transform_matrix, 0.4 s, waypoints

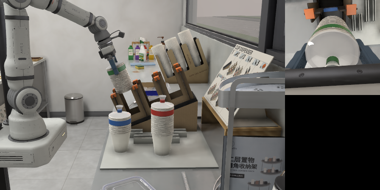R 412 244 296, 37 2 -93, 5 -100 0, 88. Camera 602 -1214 573, -5 96 -26, 100 5 -1
matrix: 0.930 0.046 0.365 0.412 0.042 -0.999 0.019 0.244 0.366 -0.002 -0.931 0.296; gripper: 0.088

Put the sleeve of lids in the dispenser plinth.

matrix: 0.930 0.046 0.365 0.447 0.043 -0.999 0.018 0.247 0.365 -0.002 -0.931 0.202; gripper: 0.086
